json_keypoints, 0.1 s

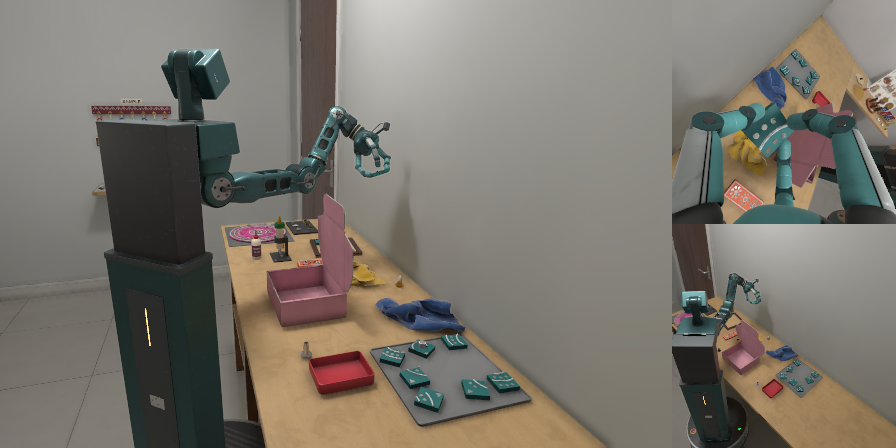R 518 -332 1191, -53 -59 -61, -80 58 13, 39, tips 0 -35 152, 11 7 145, -31 18 152. Base. Camera -824 -759 1420, 88 38 -29, 40 -92 2
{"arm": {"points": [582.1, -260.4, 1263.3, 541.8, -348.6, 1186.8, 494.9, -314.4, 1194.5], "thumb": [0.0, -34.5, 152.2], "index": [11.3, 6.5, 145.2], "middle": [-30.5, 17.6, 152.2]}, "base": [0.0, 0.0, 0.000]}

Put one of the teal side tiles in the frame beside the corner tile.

{"arm": {"points": [607.7, -217.7, 1225.8, 579.0, -307.4, 1148.4, 539.7, -290.4, 1155.4], "thumb": [0.0, -16.7, 146.1], "index": [11.2, 6.8, 145.2], "middle": [-8.2, 5.5, 143.9]}, "base": [0.3, 0.0, 0.000]}
